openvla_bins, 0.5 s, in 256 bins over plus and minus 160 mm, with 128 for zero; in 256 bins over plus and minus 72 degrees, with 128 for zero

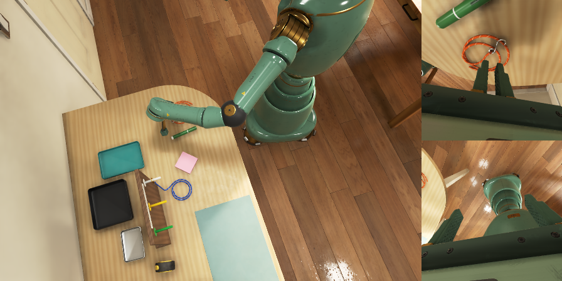R 81 -590 1103, 5 33 94, 43 -86 28, 110. L -166 -119 1278, 14 -2 99, -97 -22 13, 13. Base. Camera 1229, -5 -33 -94

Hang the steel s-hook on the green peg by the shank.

128 128 128 128 128 128 255 126 133 150 139 130 127 30 128 128 128
